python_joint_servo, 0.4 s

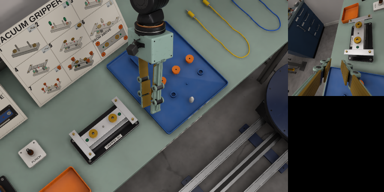R joints 40 47 94 54 53 105, 816 -367 126, 42 49 -76, 5 -85 -52, 37. Torso joints 145. Base. Camera 1113 -64 1301, -24 -27 -93, -75 66 0
arm.servo_j([0.691, 0.822, 1.640, 0.936, 0.929, 1.839])
arm.gripper.move(0.037)
torso.move(0.145)
base.move(0.000, 0.000, 0.000)

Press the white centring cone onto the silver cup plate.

arm.servo_j([0.781, 0.777, 1.991, 1.474, 0.902, 1.196])
